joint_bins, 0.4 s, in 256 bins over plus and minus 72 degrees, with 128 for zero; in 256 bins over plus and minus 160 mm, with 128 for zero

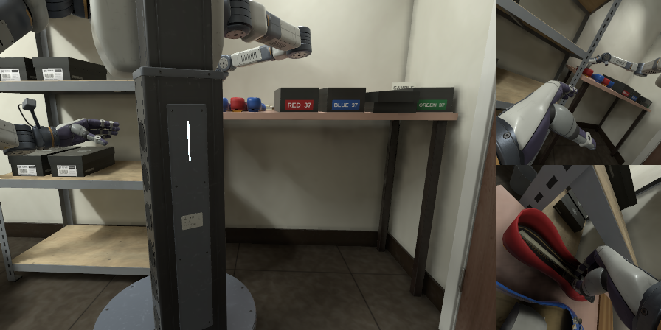R joints 78 75 -89 111 77 -38 -20, 548 -314 842, 29 -16 -94, 59 80 5, 0, tips 15 37 124, 16 55 126, 7 45 63, -10 43 56, -22 42 51. L joints -37 37 -4 116 131 -57 -46, 237 123 764, -30 -93 -23, -87 36 -34, 96, tips 15 12 123, 21 -106 124, 4 -106 125, -13 -107 122, -28 -104 102. Torso joints 601. Base. Camera -727 171 854, 85 -47 -21, -49 -87 0

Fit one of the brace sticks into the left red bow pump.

128 128 128 128 128 128 128 11 128 123 128 127 133 128 128 128 128 128 128 128 128 128 128 128 128 128 128 128 128 128 255 128 128 128 128 128 128 128 128 128 128 128 128 128 128 128 128 128 128 128
